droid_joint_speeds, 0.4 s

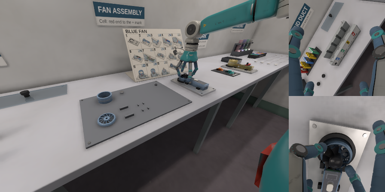R joints 46 79 -57 71 -88 74 -47, 453 -585 39, 0 1 -100, -67 -74 -1, 47, tips 0 -31 123, 77 0 121, 0 29 123, -77 0 121. L joints 11 64 62 144 -70 105 -65, 268 372 369, 69 -37 -62, -46 -89 1, 126, tips 0 73 123, 73 0 123, 0 -73 123, -73 0 123. Torso joints 438. Base. Head -38 32. Camera 147 -55 247, 67 -53 -52, -62 -79 0

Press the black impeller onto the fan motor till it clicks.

[0.01, 0.01, 0.00, 0.00, 0.00, 0.01, 0.00, 0.61, 0.000, 0.000, 0.000, 0.029, 0.000, -0.021, 0.000, 0.000, 0.000, -0.028, 0.000, -0.020, 0.00, 0.00, 0.00, 0.00, 0.00, 0.00, 0.00, 0.00, 0.000, 0.000, 0.000, 0.000, 0.000, 0.000, 0.000, 0.000, 0.000, 0.000, 0.000, 0.000, 0.000, 0.000, 0.000, 0.000, 0.00, 0.00]
